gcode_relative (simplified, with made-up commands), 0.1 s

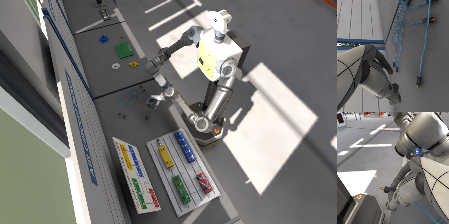R 387 -74 159, -54 4 -84, 7 100 1, 1, tips 18 39 122, 19 63 123, 7 49 67, -11 47 59. L 609 33 112, 64 29 -71, -41 91 0, 14, tips 16 -29 122, 18 -73 124, 7 -47 80, -11 -43 71. Base. Camera 853 882 1406, -23 -49 -84, -91 42 0

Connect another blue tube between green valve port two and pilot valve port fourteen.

T1 G91 G1 X0.0 Y0.0 Z0.0 A0.0 B0.0 C0.0 S0.0
T2 G91 G1 X-0.2 Y-1.0 Z-2.6 A0.0 B-0.1 C0.2 S14.3
